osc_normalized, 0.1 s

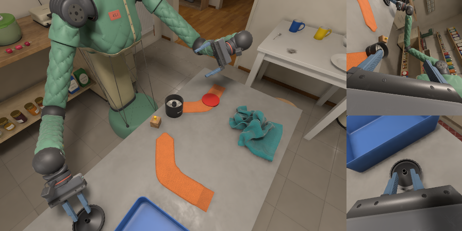R 726 -776 64, 72 -23 -65, -30 -95 1, 33. L 737 -52 267, -46 -84 -29, -62 6 78, 110. Camera 1041 -668 729, -38 49 -78, 79 61 0

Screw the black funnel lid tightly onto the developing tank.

[0.030, -0.011, -0.025, 0.000, 0.000, 0.000, 0.39, 0.000, 0.000, 0.000, 0.000, 0.000, 0.000, -1.00]
